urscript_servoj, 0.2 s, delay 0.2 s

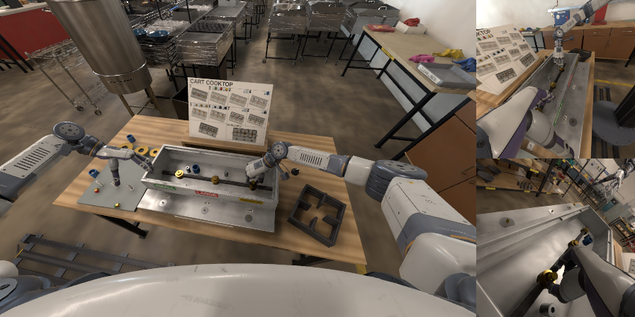R joints 59 33 -88 79 102 -50 -66, 501 -75 863, 0 0 -100, -14 99 0, 9, tips 15 30 124, 17 64 125, 7 44 68, -10 40 60, -22 39 55. L joints 38 67 -43 77 119 -87 -53, 441 390 1012, -44 -23 -87, -47 88 0, 96, tips 15 12 123, 21 -106 124, 4 -106 125, -13 -107 122, -28 -104 102. Torso joints 821. Base. Head 0 52. Camera 124 -1 1525, 62 0 -79, 0 -100 0
servoj([1.0352, 0.5744, -1.5446, 1.3853, 1.7860, -0.8758, -1.1595]) # right
rq_move(231) # right
set_thumb([0.015, 0.030, 0.124]) # right
set_index([0.017, 0.064, 0.125]) # right
set_middle([0.007, 0.044, 0.068]) # right
set_ring([-0.010, 0.040, 0.060]) # right
set_little([-0.022, 0.039, 0.055]) # right
servoj([0.6591, 1.1671, -0.7439, 1.3446, 2.0762, -1.5206, -0.9164]) # left
rq_move(0) # left
set_thumb([0.015, 0.012, 0.123]) # left
set_index([0.021, -0.106, 0.124]) # left
set_middle([0.004, -0.106, 0.125]) # left
set_ring([-0.013, -0.107, 0.122]) # left
set_little([-0.028, -0.104, 0.102]) # left
set_torso([0.821])
set_base([0.000, 0.000, 0.0000])
set_head([-0.0015, 0.9071])

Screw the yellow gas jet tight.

servoj([1.1081, 0.3315, -1.5786, 1.0378, 1.9045, -1.3810, -1.9115]) # right
rq_move(219) # right
set_thumb([0.015, 0.027, 0.124]) # right
set_index([0.015, 0.068, 0.125]) # right
set_middle([0.007, 0.044, 0.073]) # right
set_ring([-0.010, 0.040, 0.063]) # right
set_little([-0.022, 0.039, 0.059]) # right
servoj([0.6583, 1.1689, -0.7436, 1.3477, 2.0769, -1.5196, -0.9155]) # left
set_base([0.000, 0.000, 0.0001])
